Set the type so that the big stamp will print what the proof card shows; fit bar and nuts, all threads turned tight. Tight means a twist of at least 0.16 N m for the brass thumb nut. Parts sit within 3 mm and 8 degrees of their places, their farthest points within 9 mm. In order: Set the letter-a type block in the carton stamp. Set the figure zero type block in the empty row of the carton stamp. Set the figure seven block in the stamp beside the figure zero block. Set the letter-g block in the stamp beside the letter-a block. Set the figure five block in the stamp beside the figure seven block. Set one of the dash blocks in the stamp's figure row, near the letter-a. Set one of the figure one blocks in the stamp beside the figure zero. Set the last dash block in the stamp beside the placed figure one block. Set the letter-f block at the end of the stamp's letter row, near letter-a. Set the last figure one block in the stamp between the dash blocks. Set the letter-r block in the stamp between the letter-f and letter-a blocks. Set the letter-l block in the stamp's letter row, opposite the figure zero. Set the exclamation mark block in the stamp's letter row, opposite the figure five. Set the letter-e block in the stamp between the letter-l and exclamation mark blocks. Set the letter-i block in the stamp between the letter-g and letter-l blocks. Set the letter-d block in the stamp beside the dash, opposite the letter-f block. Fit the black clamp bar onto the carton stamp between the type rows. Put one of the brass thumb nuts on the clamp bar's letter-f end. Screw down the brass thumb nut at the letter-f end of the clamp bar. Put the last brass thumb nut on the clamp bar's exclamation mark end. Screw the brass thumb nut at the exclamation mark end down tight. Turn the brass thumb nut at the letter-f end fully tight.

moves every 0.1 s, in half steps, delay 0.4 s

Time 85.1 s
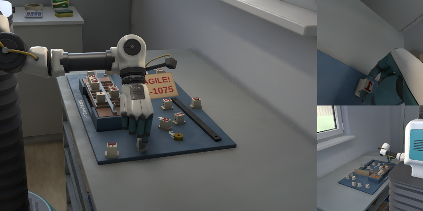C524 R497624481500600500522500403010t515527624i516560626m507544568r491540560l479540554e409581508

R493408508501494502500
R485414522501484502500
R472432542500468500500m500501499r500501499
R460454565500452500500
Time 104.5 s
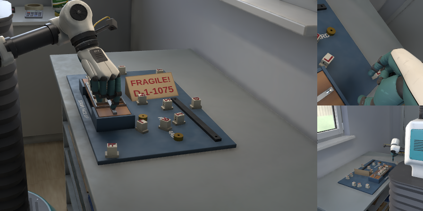C524 R473606494500600501566501425025t515519625i515574625m506543574r490540566l479539559e383576482

R514534453498538501500
R507542477498522501500
R501542492
R499530498499502498500
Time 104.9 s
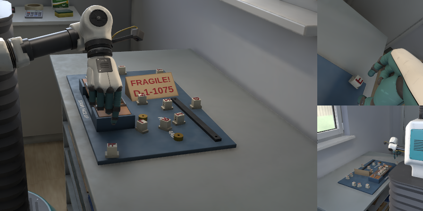C524 R478607477501600501526501404025t515519625i515574625m506543574r490540566l479539559e392574482

R498514501
hold
hold
hold
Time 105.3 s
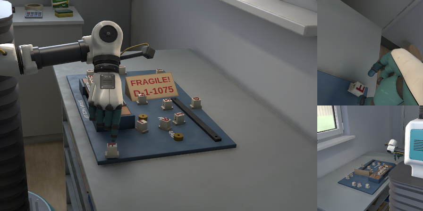C524 R479616472500600501512501401025t515519625i515574625m506543574r490540566l479539559e396577488

hold
hold
R498496501
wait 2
R498512501t500506500i500496500
R496526501500502500500
R496536501t500506500i500496500
R496532501498502501500t500505500i500496500
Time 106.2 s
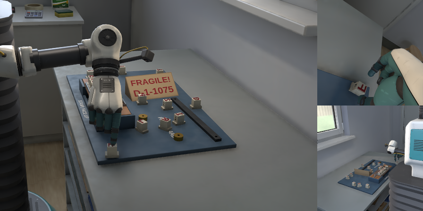C524 R479617472500600500513500401025t515519625i515574625m506543574r490540566l479539559e395577488

R498520501t500504500i500496500
Rt500504500i500496500
Rt500505500i500496500
Ri500496500
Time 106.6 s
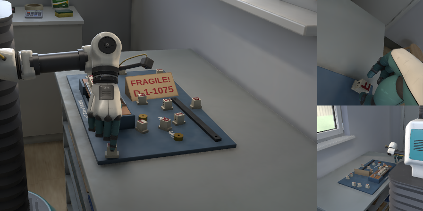C524 R479623471500600500512500401016t515526625i515570625m506543574r490540566l479539559e395579491

Rt500505500i500496500
Rt500505500i500495500
Rt500502499i500498499
Rt500507497i501492497m500500498r500500498l500500499
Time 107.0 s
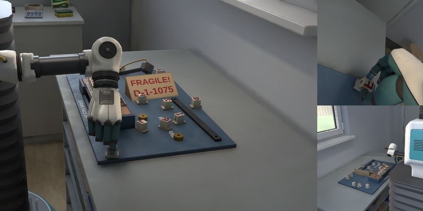C524 R479624471500600500512500401008t515531625i516565625m506543574r490540566l479539559e395580491

Rt501513496i502487496m500500497r500500497l500500497
Rt501514495i502487496m500500497l501500497
Rm500500497r500500497
Rm500500497r500500497l501501498
Ri502487496m500500497l500500498
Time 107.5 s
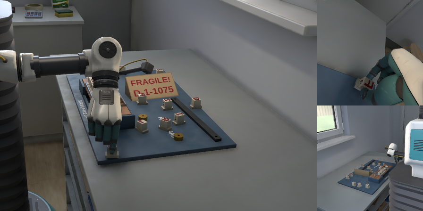C524 R479624471500600500512500401006t515532624i515563625m506543574r490540566l479539559e395580491

R500486503t501513496m500500497r500500497l500500498
R500470503m500500497l500500498
R500442503m500500497r500501497l500501498
R498418501500498500500
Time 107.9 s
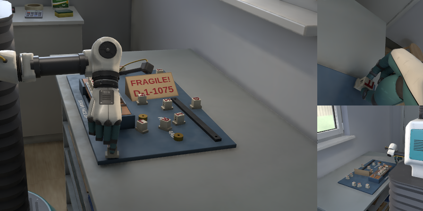C524 R479624471500600500512500401005t515534624i516563625m507543569r490540562l479540555e395580491

R499406511500490500500m500500497r500501498l500501498
R498414527500476500500
R499436547500458500500
R501460563500442500500m500502499r499501499l500501499
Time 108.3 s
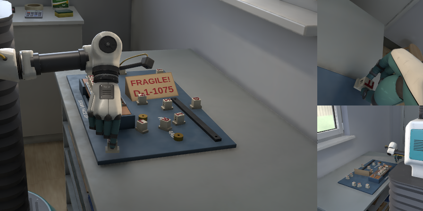C524 R479617472500600500512500401005t515533624i516563625m507544566r490540558l479540553e396577487

R501478573500432500500
R502490577500430500500
R502496577501430502500r500502499
R502498577501430502500
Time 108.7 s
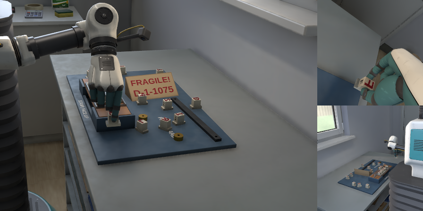C524 R479603476500600500526500404005t515533624i516563625m507544563r490541557l478541551e395572482

R502498577502430499500
R502498577502430499500
R501498576502430499500
R503498574500430500500
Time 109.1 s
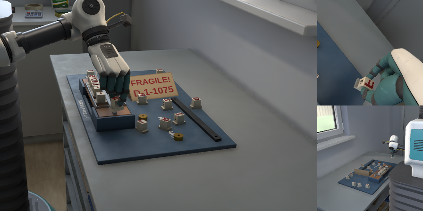C524 R480601492500600500571500430006t515534624i516563625m507545562r490543556l478542551e389573480

R503498569500430500500
R503498562500430500500
R500496551502428499500
R498496542502430499500
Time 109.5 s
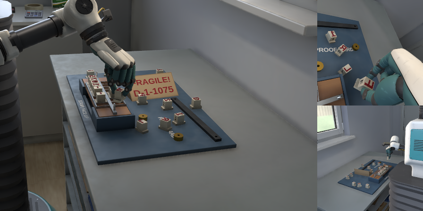C524 R480601507500600500596500471006t515534624i516563625m507545562r490543556l478542550e386573479

R498496532500430500500
R498498527501430502500
R498498520501430502500
R496498514500430500500
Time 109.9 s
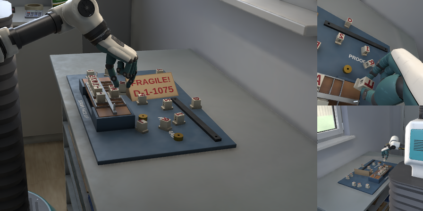C524 R481601518500600500598500519006t515534624i516563625m507545562r490543556l478542550e388568474

R495496509500430500500
R495496507502430499500
R497496505502430499500
R495498507500428500500
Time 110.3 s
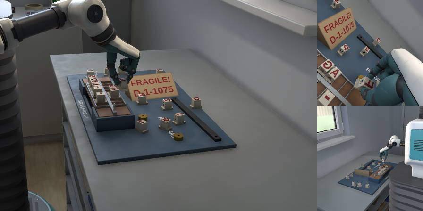C524 R480601522500600500582500557006t515534624i516563625m507545562r490543556l478542550e391562470

R495498507500428500500
R493498508500428500500
R494500505500428500500
R494506505498430501500
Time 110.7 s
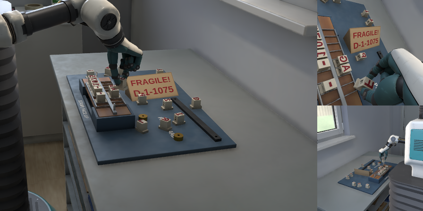C524 R479601523501600500541500591006t515534624i516563625m507545562r490543556l478542550e399560472

R494518505498442501500
R497532505498464501500
R497540502500484500500
R497536500499494498500
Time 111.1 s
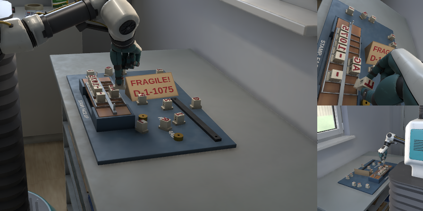C524 R479601524500600501499500600006t515534624i516563625m507545562r490543556l478542550e406565481

R497526500
hold
hold
hold
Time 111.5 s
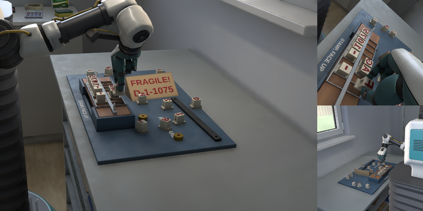C524 R478607525500600501471499596006t515534624i516563625m507545562r490543556l478542550e411570491

hold
R497498500
R496502498
R494506499t502513496
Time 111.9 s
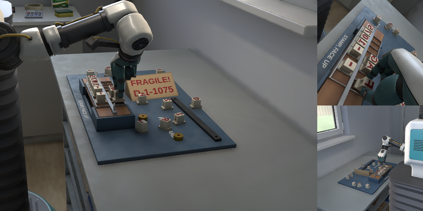C524 R478611525500600500470500595006t515534624i516563625m507545562r490543556l478542550e411572493

R496508501
R497508502
R498508501
R498506501
hold
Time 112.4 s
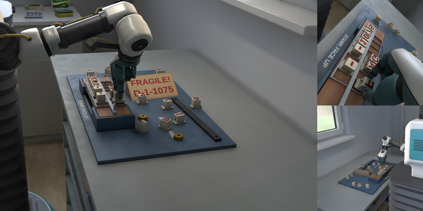C524 R478612524500600500470500595006t515534624i516563625m507545562r490543556l478542550e410572493

hold
Rt501511497i501489497
R500498500t501505499i501495499
Rt500499500i500501500
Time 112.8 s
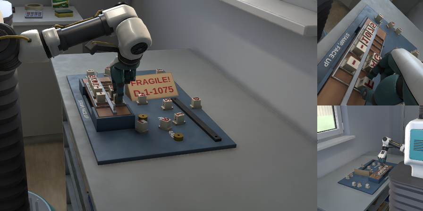C524 R478614524500600500470500595006t516533624i516563625m507545562r490543556l478542550e410573494

Rt500497500i500503500
R498496501
R498492501
R497478502t500498500m500499503r500499502l500499501
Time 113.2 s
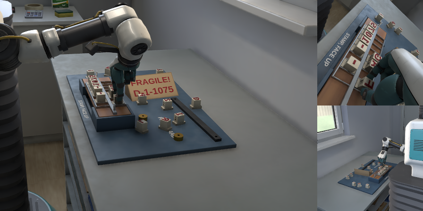C524 R478614524500600500470500595007t516533624i516563625m507545562r490543556l478542550e410572494

R497464502t500498500m500499506r500496504l501498505
R498456501t500498500r500499505l500499504
R498458501501500502500t500498500r500499503l501498504
R498472501m500498504r500501504l501499504
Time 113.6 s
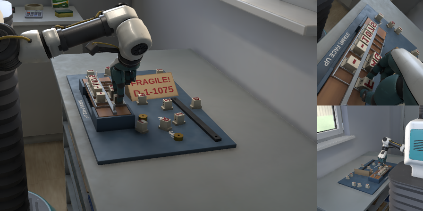C524 R478614524500600500470500595011t515530624i515566625m507545563r490543556l478542550e410572494

Rm500499504l501499504
Rm499500505r500501503
Rm499500502r500500502
Rm500500502l500500501
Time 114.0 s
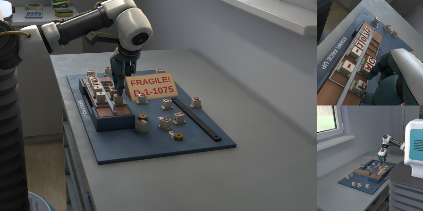C524 R478606524500600500470500595013t515528624i515566625m507544568r490541561l478539555e412569491

R506496501500506500500t500490500i500510500r500499501
R517496499500518500500r500499501
R536496497500534500500
R553498496499548498500
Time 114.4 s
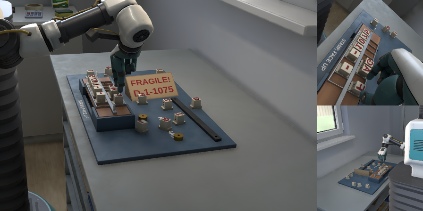C524 R478606524500600500470500595012t515527624i516566625m506543573r490542564l479539559e412569491

R568498495499560498500
R575496495499566498500
R576496496499568498500
R576496496499570498500
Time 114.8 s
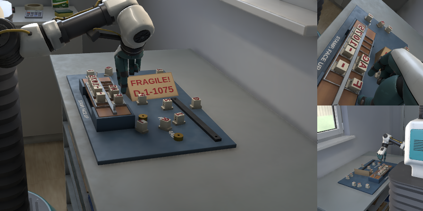C524 R481606524499600500481499598026t515518624i515575625m507543574r490540566l479539559e412569491

R576496496499570498500
R578496495499568498500
R576500493499568498500
R575506495500568497500
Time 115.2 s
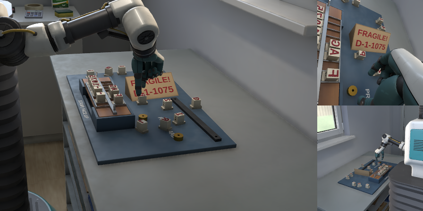C524 R496606522499600500524500597027t515518624i515576625m507543574r490540566l479539559e415569494

R563518496500558497500
R544532498499542498500
R524540499499524498500
R508540501499510498500
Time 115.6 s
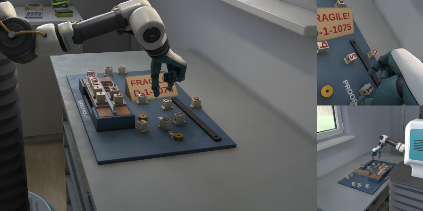C524 R513606521499600500569501572027t515518624i515576625m507543574r490540566l479539559e420570503

R500530500
hold
hold
R497496502
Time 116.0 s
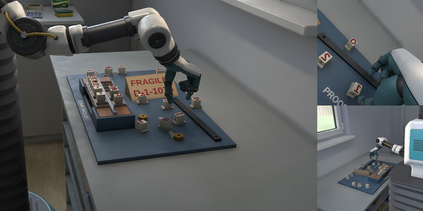C524 R521612520499600501585500553027t515518624i515576625m507543574r490540566l479539559e423571509

hold
hold
hold
hold
R496496501
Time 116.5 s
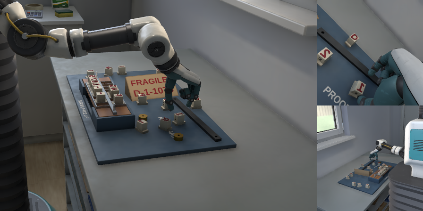C524 R522616520500600500585500552027t515518624i515576625m507543574r490540566l479539559e422572511

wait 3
R498510501t500505500i500496500
R498526501
R498534501t500505500i500496500
R498530501t500503500i500496500
R498518501499498498500t500503500i500496500
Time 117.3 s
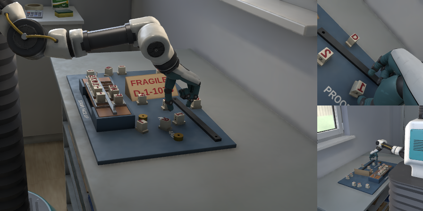C524 R521617520500600500585500552027t515518624i515576625m507543574r490540566l479539559e422572510

R497506502t500503500i500496500
Rt500503500i500496500
Rt500503500i500496500
Rt500503500i500496500
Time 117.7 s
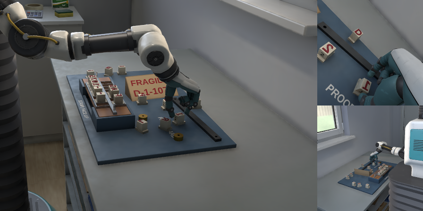C524 R522623520500600500585500552019t515523624i516571625m507543574r490540566l479539559e423572512

Rt500498500i500496500
Ri500496500
Ri500495500
Ri500495500
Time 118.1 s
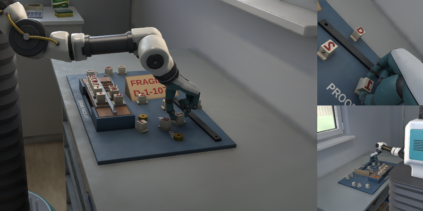C524 R522624520500600500585500553013t515527624i516566625m507543574r490540566l479539559e423572513

Ri500495500
Rt500506499i500496498
Rt500512498i501492497m500500497r500500498l500501498
Rt501517496i502488495r500500497l501500497
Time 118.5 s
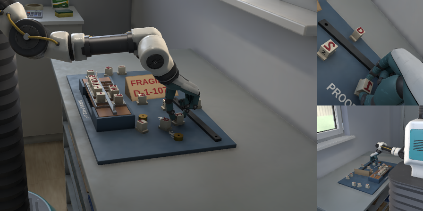C524 R522624520500600500585500553013t515524624i516562626m507543574r490540566l479539559e423572513

Rt501515497m500500497r500500497l501501497
Ri502486495m500500497r500500497l501501497
Rm500500497r500500497
Rm500500497r500500497l500500498
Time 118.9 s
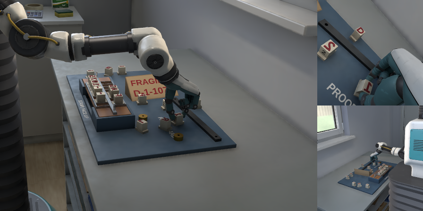C524 R522624520500600500585500553011t515526624i516559625m507543572r490540565l478539558e423572513

Rm500500497r500500497l500500498
hold
Rm500500497r500501497l500501498
R497494502
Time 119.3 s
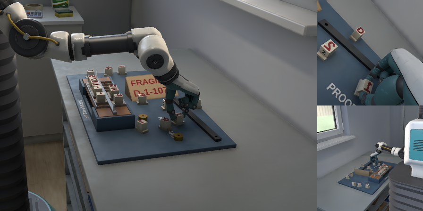C524 R522624520500600500585500553010t515526624i516559625m507543569r490540561l479540555e423572513

R498480501
R497460500t502515496m500501498r499501499l500501499
R497432500
R491414502501502502500
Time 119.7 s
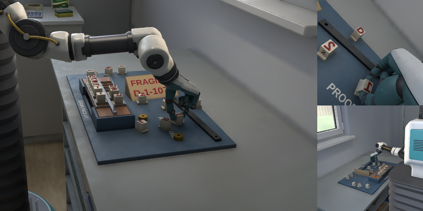C524 R522624520500600500585500553010t515526624i516559625m507544566r490541557l479541552e423572513

R477412506
R456424512501506502500
R427446514498510501500
R404462520498512501500
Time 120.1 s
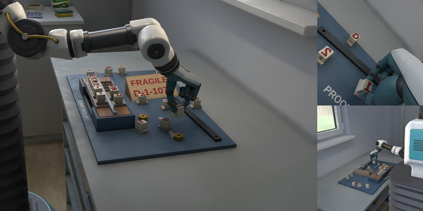C524 R521613520500600500585500553011t515526624i516559625m507545563r490542556l478542551e422571510

R388478522500514500500
R385490525501514502500
R385498525501514502500
R387498525501514502500
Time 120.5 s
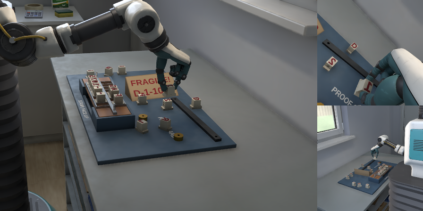C524 R509602523500600499588500547011t515526624i516559625m507545563r490542556l478542551e412575501

R387498525500514500500
R389502524500514500500
R401508522501512502500
R418516519500510503500
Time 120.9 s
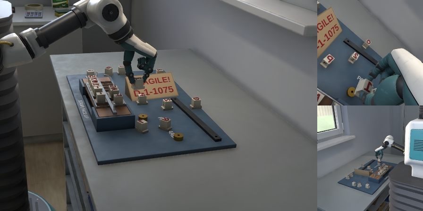C524 R487601527500600500592500539011t515526624i516559625m507545563r490542556l478542551e395579490

R450528514500506503500
R476536509
R494538505500502500500
R500532503
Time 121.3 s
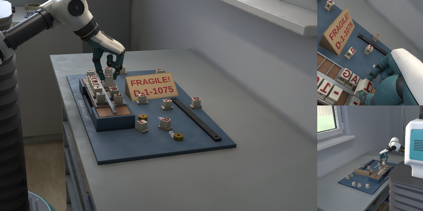C524 R469602531500600500595500531011t515526624i516559625m507545563r490542556l478542551e382580486

R500520503
hold
hold
hold
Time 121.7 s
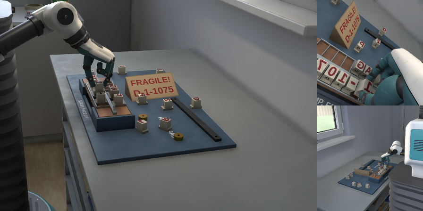C524 R464609532500600500596500529011t515526624i516559625m507545563r490542556l478542551e373585491

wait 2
R502498503
R504498505
hold
Ri502487496r500501499
hold
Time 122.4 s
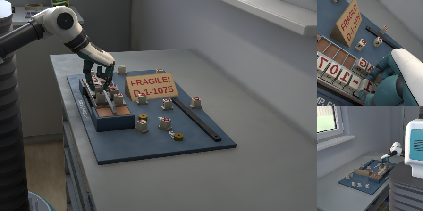C524 R464611532500600500596500529011t515526624i516559625m507545563r490542556l478542551e372586493

hold
R500498500
R500498497500498500500
R500500497
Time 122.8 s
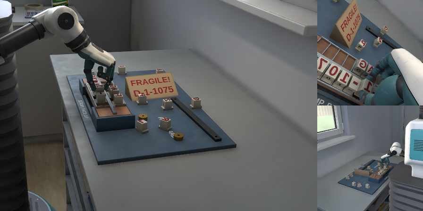C524 R464611533500600500596500529011t515527624i516560625m507545563r490542556l478542551e372586494

R500504500
R500508503
R498510504
R500510503
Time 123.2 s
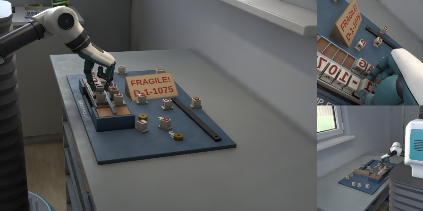C524 R464611532500600500596500529011t515527624i516560626m507545563r490543556l478542551e372585492

R500510503
hold
hold
Rt501513497
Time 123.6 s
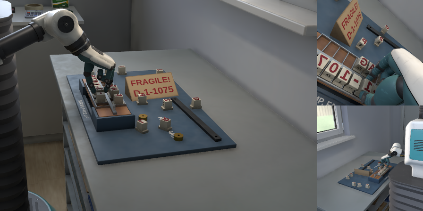C524 R464613532500600500596500530011t515527624i516560626m507545563r490543556l478542551e371586493

Rt500506499i501494498
R498500501t500499500i500501500
Rt500498500i500502500
Rt500496500i499504500
